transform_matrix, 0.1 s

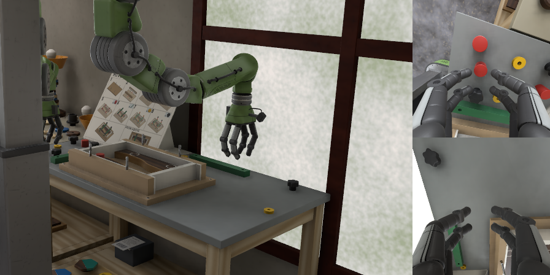R 540 -200 894, 0 0 -100, -100 0 0, 36, tips 18 -26 146, 18 26 147, -18 26 146, -18 -26 146. L 294 477 827, 0 0 -100, 97 26 0, 34, tips 18 25 146, 18 -25 147, -18 -25 146, -18 25 146. Base. Camera -701 -1202 1333, 71 66 -24, 68 -73 4
right matrix: -0.004 -1.000 -0.001 0.540 -1.000 0.004 0.000 -0.200 0.000 0.001 -1.000 0.894; gripper: 0.036; thumb: 0.018 -0.026 0.146; index: 0.018 0.026 0.147; middle: -0.018 0.026 0.146; ring: -0.018 -0.026 0.146
left matrix: -0.261 0.965 0.001 0.294 0.965 0.261 -0.003 0.477 -0.003 0.000 -1.000 0.827; gripper: 0.034; thumb: 0.018 0.025 0.146; index: 0.018 -0.025 0.147; middle: -0.018 -0.025 0.146; ring: -0.018 0.025 0.146
base: 0.000 0.000 0.000

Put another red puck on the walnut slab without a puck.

right middle: -0.018 0.027 0.146; ring: -0.018 -0.027 0.147
left matrix: -0.262 0.965 0.001 0.294 0.965 0.262 -0.003 0.476 -0.003 0.000 -1.000 0.823; gripper: 0.033; middle: -0.018 -0.024 0.146; ring: -0.018 0.024 0.146
